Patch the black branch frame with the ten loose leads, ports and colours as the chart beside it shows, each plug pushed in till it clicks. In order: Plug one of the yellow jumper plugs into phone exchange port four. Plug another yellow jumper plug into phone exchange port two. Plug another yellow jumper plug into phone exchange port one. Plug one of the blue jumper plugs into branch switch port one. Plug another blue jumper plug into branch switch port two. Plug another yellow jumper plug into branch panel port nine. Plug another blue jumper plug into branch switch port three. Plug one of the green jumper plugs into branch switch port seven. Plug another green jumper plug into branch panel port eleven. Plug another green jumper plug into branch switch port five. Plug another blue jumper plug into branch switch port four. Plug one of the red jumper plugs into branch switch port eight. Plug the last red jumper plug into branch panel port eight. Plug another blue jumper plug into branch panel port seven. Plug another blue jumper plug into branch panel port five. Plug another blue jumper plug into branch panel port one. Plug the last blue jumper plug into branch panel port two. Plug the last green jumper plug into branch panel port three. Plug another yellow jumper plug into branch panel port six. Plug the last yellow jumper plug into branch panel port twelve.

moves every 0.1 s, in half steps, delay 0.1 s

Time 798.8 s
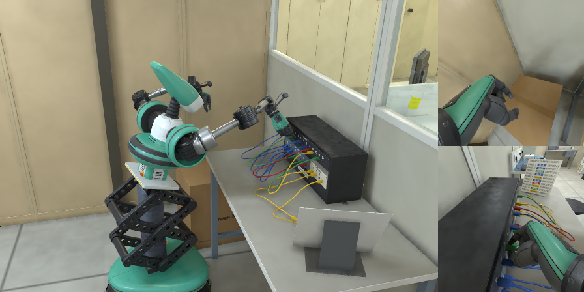C524 R598706748558580513513507401000t508539622i515565626m507545563r490543556l478542551e534662690 L484705841520598492466500406014t515473624i515432626m506457574r490460566l479461559e386688833

Rt501492501i500503500m500500502r500499501l500499501
Rt504489502i500502499r500499502l500500503
Rt506488502i500500499m500499507r500498506l500499504
Rt507487503i500498500m500499504r500499504l501498506 L500498500
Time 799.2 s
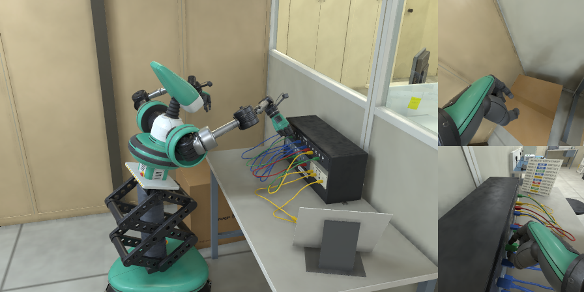C524 R598707748558580513513507401005t510536622i515568626m507545564r490542557l478542552e534662690 L484705841520598493466500406014t515473624i515432626m506457574r490460566l479461559e386688833

R494494503t506488502i500498500m500498505r500497504l501498503 L500492500
R487486502t504489502i500498500m500499504r500498503l501500502 L500480500
R480474498500498500500t502489502r500499503l500500502 L499470502
R472464488499494502500t500490502 L499462502
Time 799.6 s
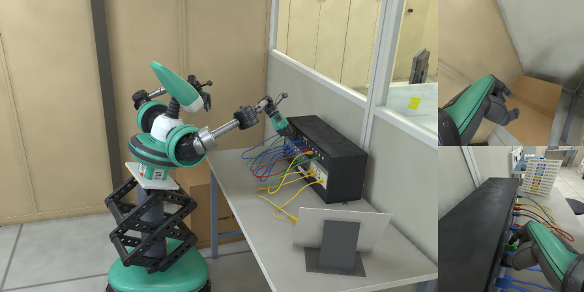C524 R597705747558580513513507401009t518530624i515566626m507542570r490539562l478540557e533661689 L484703841520598493465500406014t515473624i515432626m506457574r490460566l479461559e387687833

R466460471497486505500t498495501m500501502r500500502 L500464500
R464460454495478509500t497502499i500502500r500501502l501499501 L499472497
R467464437495466513500t497505499 L499484497
R469470426494456515500m499501501
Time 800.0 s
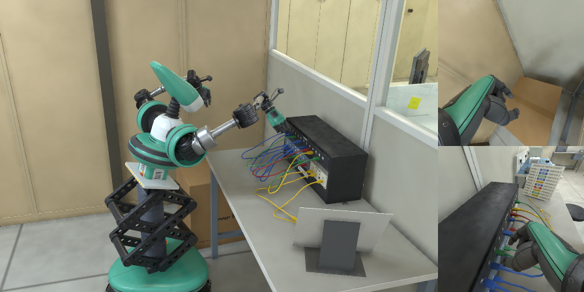C524 R590698743555582517523505403018t517522625i515566625m507543573r490539565l478540559e533655679 L484696841520598492466500406014t515473624i515432626m506457574r490460566l479461559e390687834

R468474419491450516500e484488368
R469476418488446516500
R469476418487446515500
R470476420485446514500e476540385
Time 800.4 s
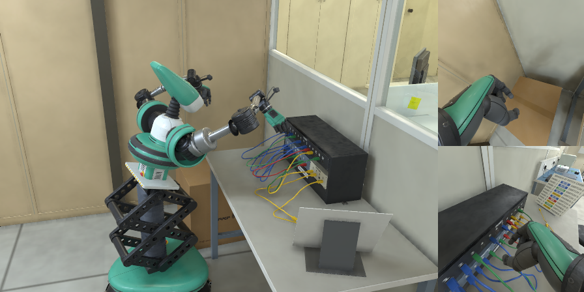C524 R583692727538588528554504416015t515526625i515568626m506544574r490540566l479539560e530653652 L484695841520598492465500406014t515473624i515432626m506457574r490460566l479461559e390686834

R470476420484446512500e478556395
R470476420484448512500e478568406
R470476420483448509500e474568418
R472478421482448508500e469562429
